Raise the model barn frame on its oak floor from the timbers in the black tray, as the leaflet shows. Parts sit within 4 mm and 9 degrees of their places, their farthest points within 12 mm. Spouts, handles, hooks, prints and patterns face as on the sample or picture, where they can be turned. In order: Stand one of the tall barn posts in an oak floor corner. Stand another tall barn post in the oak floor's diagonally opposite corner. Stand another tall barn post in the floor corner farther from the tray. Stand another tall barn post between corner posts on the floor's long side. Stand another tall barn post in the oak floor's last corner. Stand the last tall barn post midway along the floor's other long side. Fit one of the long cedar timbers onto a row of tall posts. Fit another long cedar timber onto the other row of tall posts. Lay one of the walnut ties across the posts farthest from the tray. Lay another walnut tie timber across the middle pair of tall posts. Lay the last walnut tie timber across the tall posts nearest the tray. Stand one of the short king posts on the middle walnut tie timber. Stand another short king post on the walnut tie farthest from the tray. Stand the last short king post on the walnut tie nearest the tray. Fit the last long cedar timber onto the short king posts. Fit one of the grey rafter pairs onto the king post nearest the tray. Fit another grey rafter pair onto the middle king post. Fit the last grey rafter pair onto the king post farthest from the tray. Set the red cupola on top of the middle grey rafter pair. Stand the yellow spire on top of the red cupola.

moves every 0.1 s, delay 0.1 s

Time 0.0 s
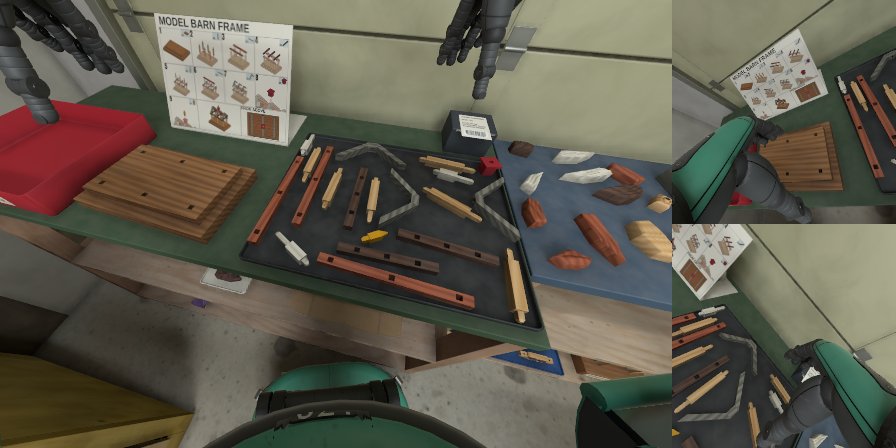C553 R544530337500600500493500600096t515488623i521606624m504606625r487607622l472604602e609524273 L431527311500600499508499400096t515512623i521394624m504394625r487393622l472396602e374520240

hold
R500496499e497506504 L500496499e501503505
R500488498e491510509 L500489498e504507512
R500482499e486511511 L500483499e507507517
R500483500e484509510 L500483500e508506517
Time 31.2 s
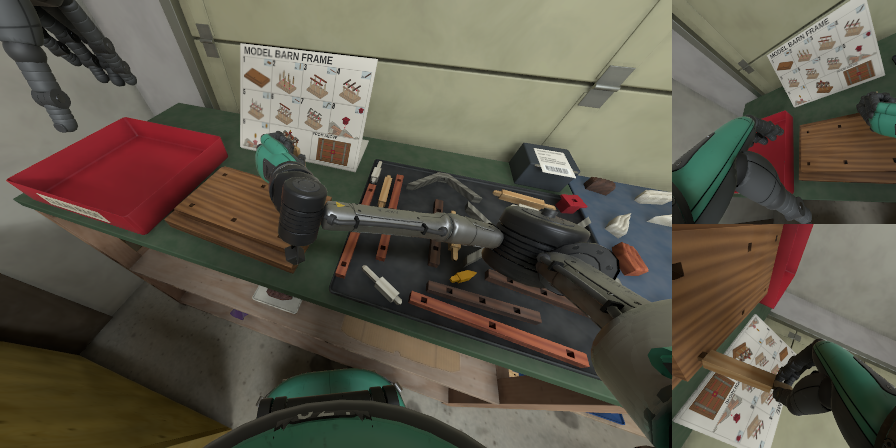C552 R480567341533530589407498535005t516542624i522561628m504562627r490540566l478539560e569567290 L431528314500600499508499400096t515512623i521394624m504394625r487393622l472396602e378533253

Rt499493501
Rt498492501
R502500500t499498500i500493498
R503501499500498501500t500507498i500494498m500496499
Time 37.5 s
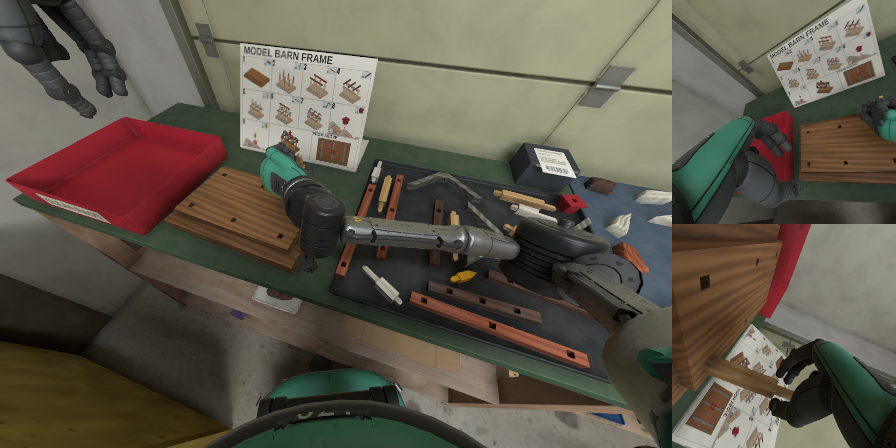C552 R480571339523529593404494526026t515526625i523568625m506567625r490540566l478539560e575569286 L431528314500600499508499400034t515478624i524428625m506428625r490460566l479461559e378533253

Lr500500501
hold
hold
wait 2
R500499497
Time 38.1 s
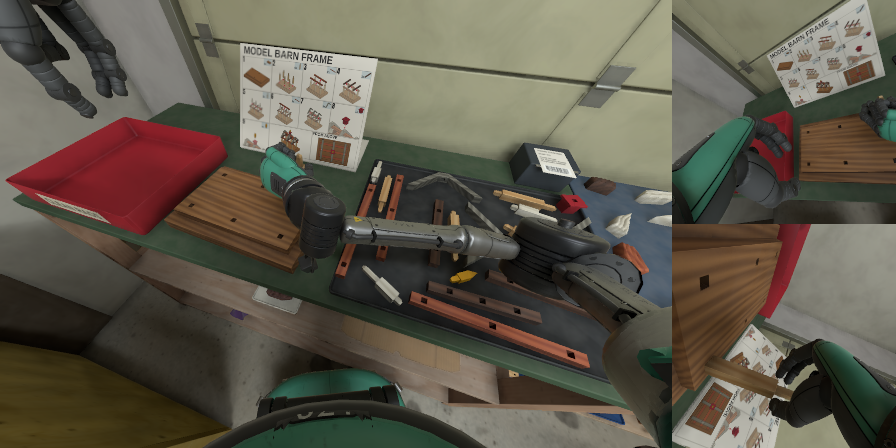C552 R480570339523529593404494526026t515526625i523568625m506567625r490540566l478539560e575569286 L431528314500600499508499400036t515479624i524428625m506428625r490460566l479461560e378533253

R498497491 Le498498497
R500492484498501501500
R505485480494502503500
R516476483487504505500 L506497502500503500500e501495502
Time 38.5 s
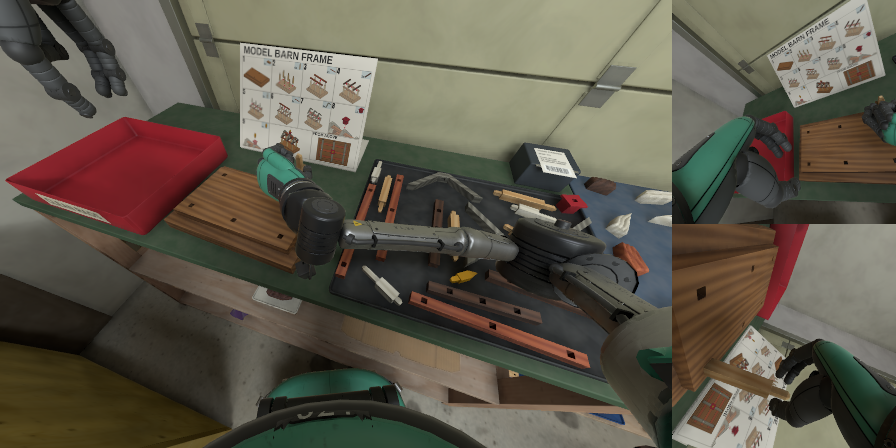C552 R480568335523531592404493527026t515526625i523568625m506567625r490540566l478539560e574570286 L431528314500600499508499400036t515479624i524428625m506428625r490460566l479461560e378533252

R528468490480506507500 L517491506501509501500e504487507
R538463497476508509500 L531485511502517502500e510484517
R542463499474508510500 L544484515503524503500
R543464499474508511500 L552486519504528503500
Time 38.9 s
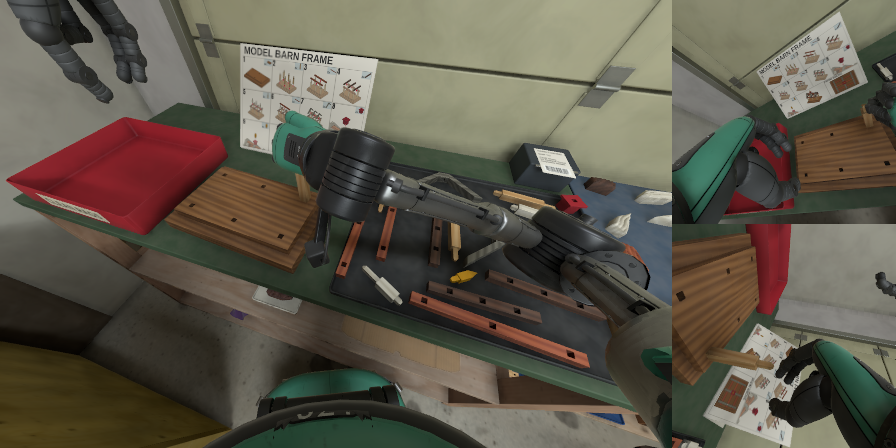C552 R492557331526557578407492537026t515526625i523568625m506567625r490540566l478539560e577566288 L439524317498600501492501400036t515479624i524428625m506428625r490460566l479461560e380529256

R544463499474507511500 L554491520504529503500
R546464499474505512500 L553496519504529502500
R549466498476502514500e524486494 L553500519504530502500
R553469498478499517500e536488486 L553505519504530503500
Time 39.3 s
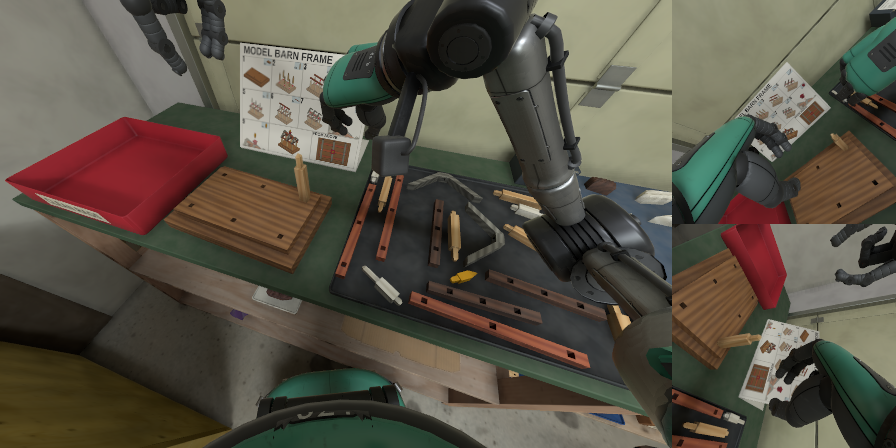C552 R509543328519584550412492546026t515526625i523568625m506567625r490540566l478539560e581561288 L461521325496600507452504412036t515479624i524427625m506428625r490460566l479461560e391527270

R557471498481496520500 L554511519504529503500
R559479497483494522500 L553519519504529503500
R559487498485492523500 L551524519504528502500
R553498498487492521500 L548529518504527502500
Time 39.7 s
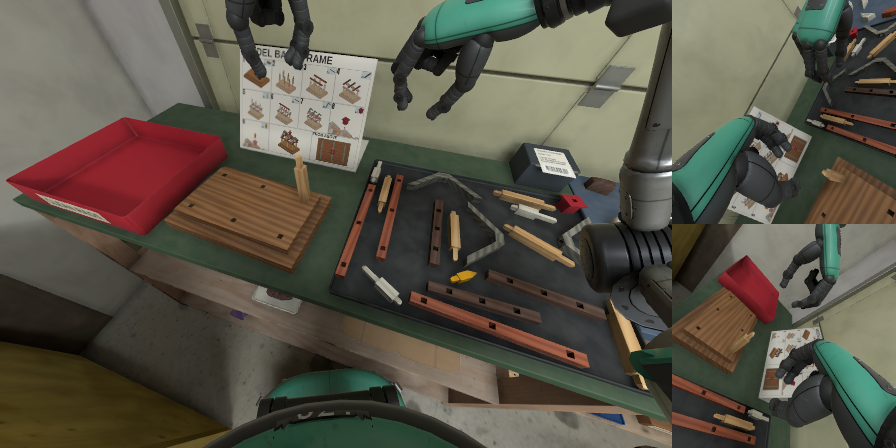C552 R531533326490596528413478544026t515526625i523568625m506567625r490540566l478539560e594561281 L482526333496599514420505440036t515479624i524427625m506428625r490460566l479461560e404529280

R541507499490494516500e506522478 L545533517504526502500
R526510499493497510500 L543537516503525502500
L541540516503524502500
L538543515503522502500
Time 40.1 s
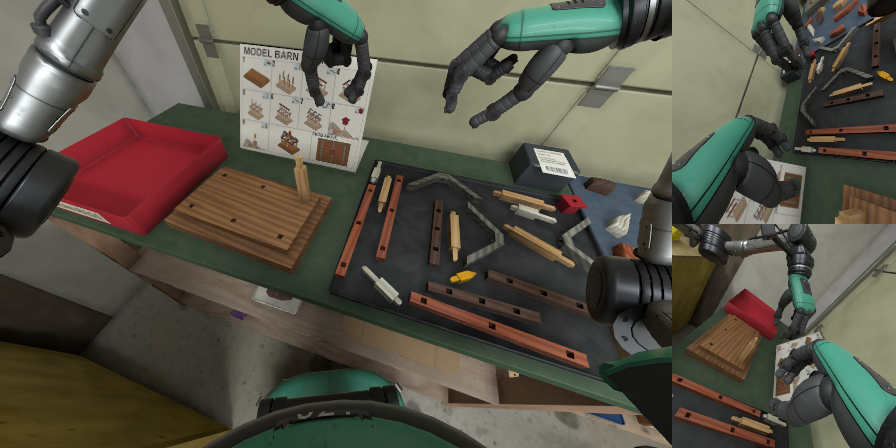C552 R545535325469594515415466541026t515526625i523568625m506567625r490540566l478539560e598569271 L501540340499598519404504472036t515479624i524427625m506428625r490460566l479461560e416535287

R500500501 L536546514503521502500
L533548513503519501500e527515505
L531550512502518501500
L528552511502516501500
